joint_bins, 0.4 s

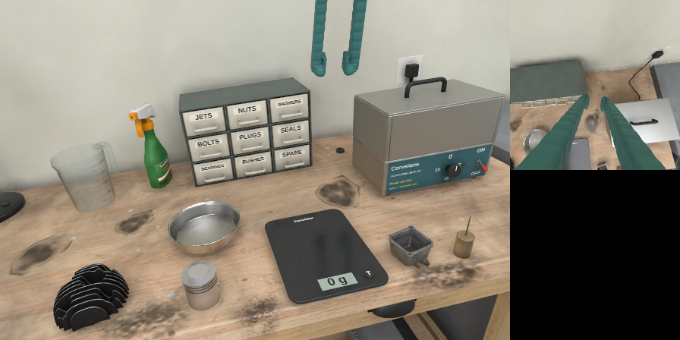R joints -54 37 40 -3 89 22, 687 842 282, 18 17 -97, 53 -85 -5, 40. Torso joints 237. Camera -74 523 450, 70 54 -47, 56 -82 -10

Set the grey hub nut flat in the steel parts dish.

139 144 119 130 120 113 54 128
